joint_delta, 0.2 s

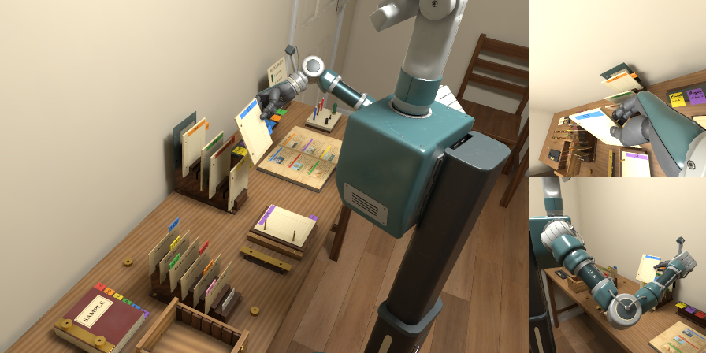R joints 35 42 -23 94 100 -76 45, 520 -93 294, -45 84 -31, 85 30 -43, 0, tips 15 39 124, 24 54 125, 6 54 125, -10 42 56, -22 41 51. Torso joints 792. Base. Camera -276 758 955, 53 -60 -60, -70 -71 9

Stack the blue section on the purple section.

R499520475519501466587499t501513496i498494498m500494497r500500501l500500500 B500500500
